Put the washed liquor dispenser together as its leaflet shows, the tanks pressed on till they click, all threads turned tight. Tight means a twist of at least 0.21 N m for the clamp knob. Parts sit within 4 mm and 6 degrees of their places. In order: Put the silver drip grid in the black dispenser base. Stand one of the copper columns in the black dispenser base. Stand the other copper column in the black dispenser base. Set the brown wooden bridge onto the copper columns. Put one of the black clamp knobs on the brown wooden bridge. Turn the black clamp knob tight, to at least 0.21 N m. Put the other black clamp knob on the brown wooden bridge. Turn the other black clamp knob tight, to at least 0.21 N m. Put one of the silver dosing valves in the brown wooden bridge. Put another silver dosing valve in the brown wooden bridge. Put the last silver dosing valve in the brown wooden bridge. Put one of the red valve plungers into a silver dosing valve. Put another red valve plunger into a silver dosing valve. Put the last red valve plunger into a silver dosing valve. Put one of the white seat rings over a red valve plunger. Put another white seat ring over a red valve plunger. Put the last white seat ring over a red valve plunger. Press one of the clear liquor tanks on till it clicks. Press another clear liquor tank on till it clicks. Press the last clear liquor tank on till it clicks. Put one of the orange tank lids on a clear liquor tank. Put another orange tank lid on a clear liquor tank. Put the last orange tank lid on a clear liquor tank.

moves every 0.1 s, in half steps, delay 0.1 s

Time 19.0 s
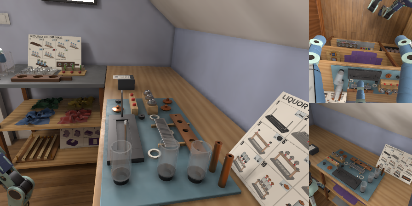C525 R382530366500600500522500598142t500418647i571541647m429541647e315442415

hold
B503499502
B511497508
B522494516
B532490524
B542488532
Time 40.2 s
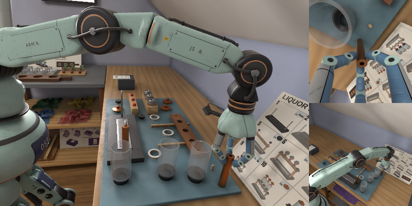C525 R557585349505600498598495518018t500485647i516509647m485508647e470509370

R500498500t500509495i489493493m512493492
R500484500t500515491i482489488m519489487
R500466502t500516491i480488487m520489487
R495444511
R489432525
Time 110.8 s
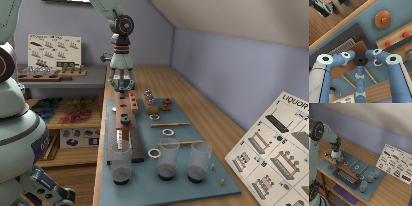C525 R470571437500600500585500553025t500479645i519509646m482510645e415449404

R502500500500616500500
R502500500500616500500
R502500500500614500500
R502500500500614500500
R502500500500616500500i488498495m510493495
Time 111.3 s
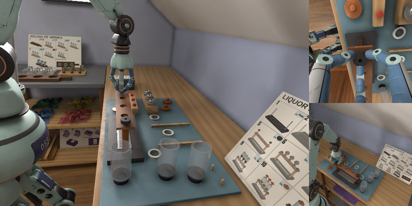C525 R471571437500600500586500449025t500479645i518509646m482510646e416449404

R500500500500616500500
R500500500500614500500
R500500498500614500500
R500500498500616500500
R500500500498616500500
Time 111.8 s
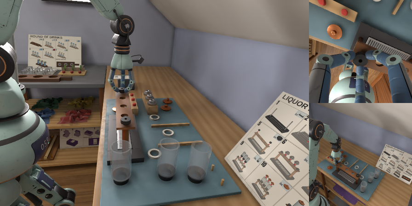C525 R471571437500600501496500400025t500479645i518510645m481510646e416449404

R500500500498608500500
R500500500500566500500
R500498500500524500500
hold
hold
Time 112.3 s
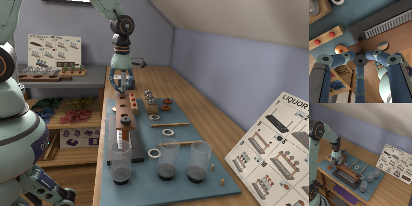C525 R471571437500600500430500429025t500479645i517510645m481510646e416449404

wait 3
R498498500
Rm512494495
hold
hold
R498498500500498500500t500504499i494498498m506497498
R500498500500492500500t500499500i499500500m500499500
R500498500500476500500t500498500i502501500m498501500
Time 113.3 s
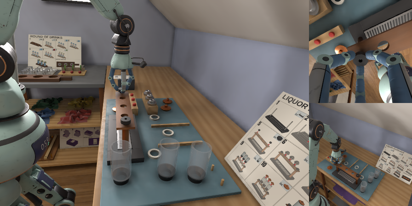C525 R471571437500600500431500428026t500479645i518510646m481510646e416449404

R498500500500458500500t500497500i503502500m497502500
R500500500500428500500
R500500500500400500500
R500500500502388500500t500498500i502501500m499501500
R500500500502386500500i502501500m499501500
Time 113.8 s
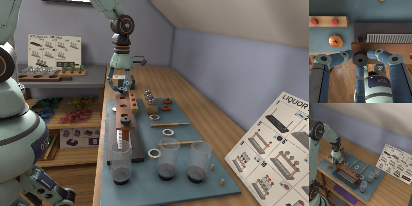C525 R471570437500600500477500403033t500476646i521512646m478512646e416449404

R500500500500388500500t500498500i502501500m499502500
R500500500500386500500t500498501i502501501
R500500500500386500500
R500500500500386500500m499500500
R500500500500386500500
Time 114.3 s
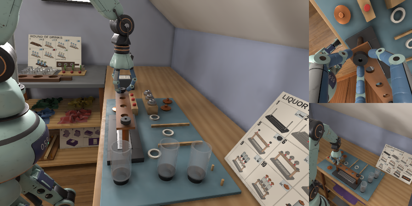C525 R471570437500600500574500433038t500473646i523514647m477514646e415449404

R500500500500388500500
R500500500500386500500
R500500500500386500500
R500500500500388502500
R500500500500386502500
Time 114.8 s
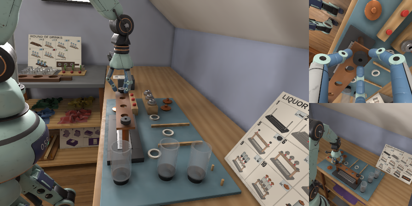C525 R471570437500600500594500533039t500473647i524514647m476513646e415449404

R500500500500386500500
R500500500500386500500
R500500500500388500500
R500500500500386500500
R500500500500386500500
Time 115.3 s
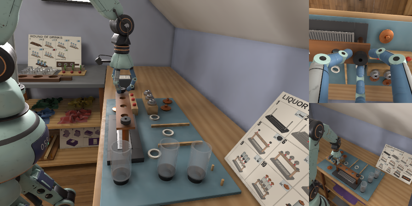C525 R471570437500600500516500599039t500473647i524514647m476513646e415449404

R500500500500386500500
R500500500500386500500
R500500500500386500500
R500500500500386500500
R500500500500386500500
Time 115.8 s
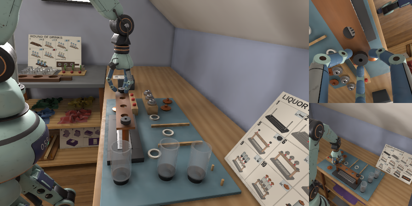C525 R471570437500600500422500562039t500473647i524514647m476513646e415449404

R500500500500386500500
R500500500500394500500
R500500500500434500500
R500500500500476500500
hold
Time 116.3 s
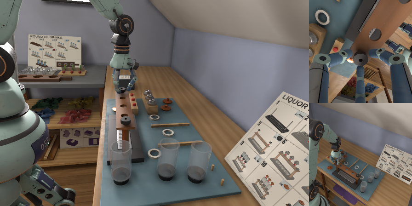C525 R471570437500600500403500475039t500473647i524514647m476513646e415449404

hold
R500500500500504500500t500505500i495497500m504498500
R500500500500508500500
R500500500500516500500t500505500i495497500
R500500500500530500500t500504500i496498500m504498501
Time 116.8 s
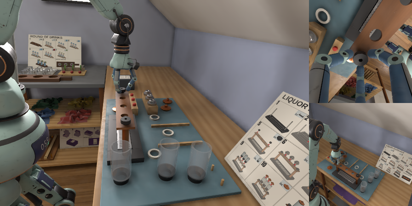C525 R471570437500600500403500475033t500476647i521512647m478512646e415449404

R500500500500564500500t500503499i496498498m503499499
R500500500500598500500t500506497i492496496m506497497
R500500500500612500500t500508496i488494494m509494495
R500500500500616500500t500508496i487495494m510493495
R500498502500616500500t500509497i486495494m511492495
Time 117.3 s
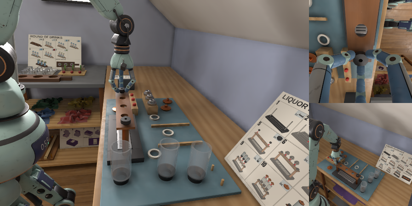C525 R471571437500600500409500541026t500479646i519509646m482511646e415449404

R500498502500616500500t500509496i485495493m511492494
R500498502500614500500
R500498502500614500500
R500498502500616500500
R502498500500616500500
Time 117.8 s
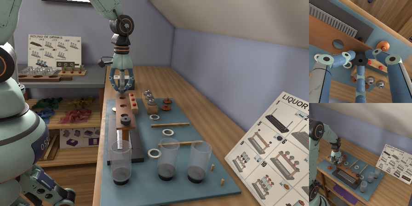C525 R470571437500600500493500600025t500480646i518509646m482510646e415449404

R502498500500616500500
R502498500500616500500
R502498500500616500500i485497493
R502498500500614500500
R502498500500614500500
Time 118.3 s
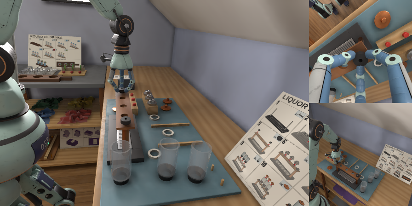C525 R470571437500600500586500552025t500480646i518509646m482510646e416449404

R502498500500616500500
R502498498500616500500
R500498498500616500500
R500498498498614500500
R500498498498616500500
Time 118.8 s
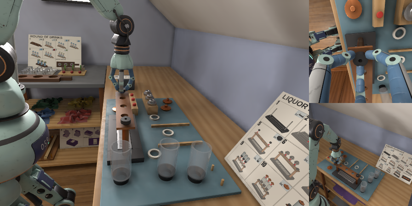C525 R471571437500600500586500449025t500480646i518509646m481510646e416449404

R500498498500614500500
R500498498500614500500
R500498498500616500500
R498498498500614500500
R498498500498614500500
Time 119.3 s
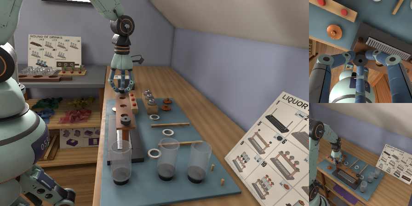C525 R471571437500600500495500400025t500480646i517510646m481510646e416449404

R498498500498608500500
R498498500500568500500
hold
R498498500500504500500
hold
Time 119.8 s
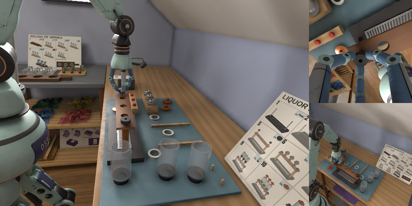C525 R471571437500600501430500429025t500480646i517510646m481510646e416449404

Ri485497494
Rt500507498i489497496m509495496
R498498500500496500500t500502499i496499499m503498499
R498498500500490500500t500499500i501500500m499501500
R498500500500476500500t500497500i503501500m497502500
R498500500500456500500t500496500i503502500m497502500
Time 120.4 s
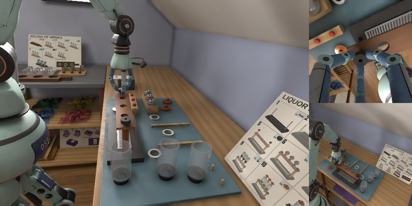C525 R471571437500600500433500426028t500478646i519510647m480511646e416449404

R500500500500426500500
R500500500500402500500
R500500500500388500500t500498500i502501500m499501500
R500500500500386500500i502501500m499501500
R500500500500386500500i502501500
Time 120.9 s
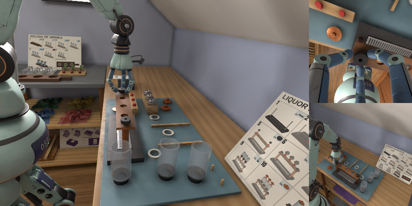C525 R470571437500600500509500400035t500474646i522512646m477513646e416449404

R500500500500388500500t500499500
R500500500500386500500i501501500
R500500500500386500500
R500500500500386500500
R500500500500386500500
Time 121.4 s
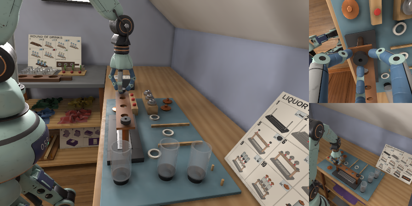C525 R470571437500600500592500460038t500473646i523514647m477513646e415449404

R500500500500386502500
R500500500500386502500
R500500500500388500500
R500500500500386500500
R500500500500386500500
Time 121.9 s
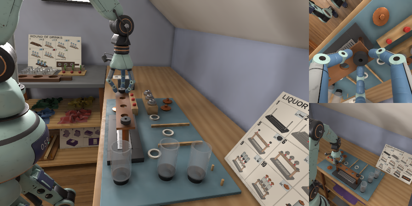C525 R470571437500600500580500561038t500473646i524514647m477513646e415449404

R500500500500386500500
R500500500500386500500
R500500500500386500500
R500500500500386500500
R500500500500386500500
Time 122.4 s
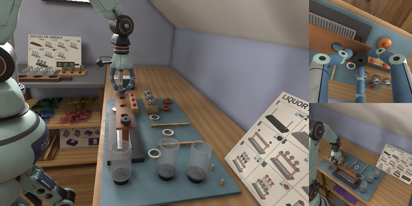C525 R470571437500600500485500599038t500473646i524514647m477513646e415449404

R500500500500386500500
R500500500500384500500
R500500500500386500500
R500500500500386500500
R500500500500386500500
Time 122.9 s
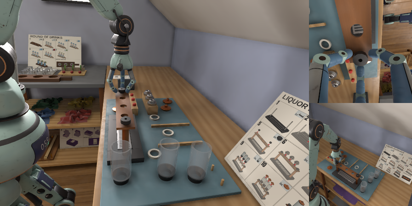C525 R470571437500600500406500534038t500473646i524514647m477513646e415449404

R500500500500394500500
R500500500500434500500
R500500500500476500500
hold
hold
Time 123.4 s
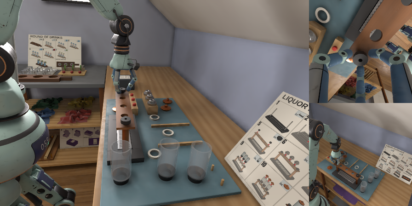C525 R470571437500600500404500473038t500473646i524514647m477513646e416449404

R500500500500504500500t500504500i496497500m504498500
R500500500500508500500
R500500500500516500500i496498500
R500500500500530500500t500504500i496498500m504498500
R500500500500564500500t500501500i498499499m501499500
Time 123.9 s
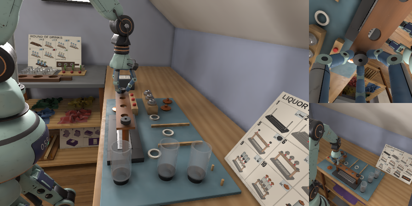C525 R470571437500600500402500482030t500476646i520511647m480512646e416449404

R500500500500596500500t500505498i493496497m506496497
R500500500500612500500t500508496i488494494m511493494
R500500502500616500500t500509496i486493493m512492493
R500500502500616500500
R500498500500616500500i487494494m511493495
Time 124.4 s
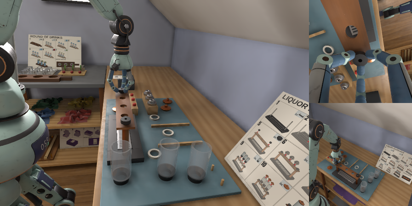C525 R470571437500600500427500568026t500479645i519509646m483511645e416449404

R502498500500616500500i487495494
R502500500500616500500
R500498500500616500500m510492495
R500498500500614500500
R500500500500616500500
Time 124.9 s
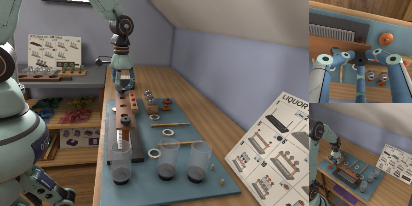C525 R470571437500600500526500597026t500479645i519509646m483511646e415449404

R500500500500616500500
R500498500500616502500
R500498498500614502500
R500500498500616500500
R500500500500616500500
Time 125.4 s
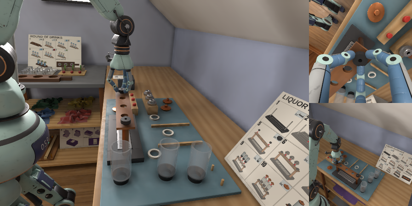C525 R471571437500600500597500522026t500479645i519509646m482511646e416449404

R500498500500616500500
R498500500500616500500
R498500500500616500500
R498498500500616500500
R498500500500616500500
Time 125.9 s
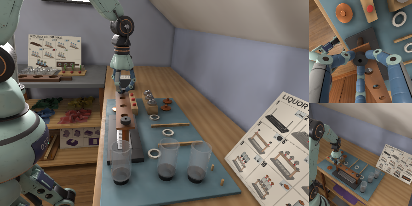C525 R471571437500600500566500424026t500479645i518510646m482511646e416449404

R498500500500616500500
R498498500500616500500
R498500500498616500500
R498500502498616500500
R498498502500606500500
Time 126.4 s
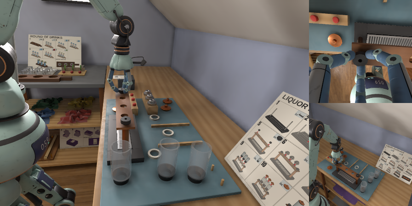C525 R471571437500600500463500407026t500479645i519509646m482511646e416449404

R500498502500566500500
R500500502500526500500
hold
hold
R500498502500496500500t500506498i490496496m508493496
